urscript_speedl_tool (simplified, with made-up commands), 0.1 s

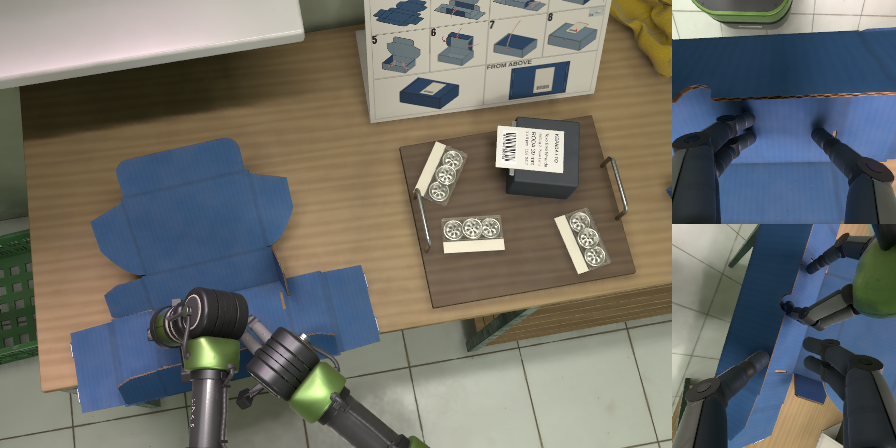R -128 1276 159, -41 80 43, -54 -60 59, 37, tips 0 -25 144, 12 29 147, -12 29 147. L -247 1334 182, 0 100 6, -99 1 -10, 61, tips 0 39 146, 12 -39 147, -12 -38 147. Base. Camera 1354, 0 96 27, 100 0 0

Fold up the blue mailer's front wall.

right: speedl(in_tool([-0.077, -0.003, -0.116, 0.26, 0.13, 0.52]), a=5)
right: rq_move(182)
right: set_thumb([0.000, 0.000, 0.000])
right: set_index([0.000, 0.000, 0.000])
right: set_middle([0.000, 0.000, 0.000])
left: speedl(in_tool([0.000, 0.000, 0.000, 0.00, 0.00, 0.00]), a=5)
left: rq_move(128)
left: set_thumb([0.000, 0.000, 0.000])
left: set_index([0.000, 0.000, 0.000])
left: set_middle([0.000, 0.000, 0.000])
set_base([0.000, 0.000, 0.00])
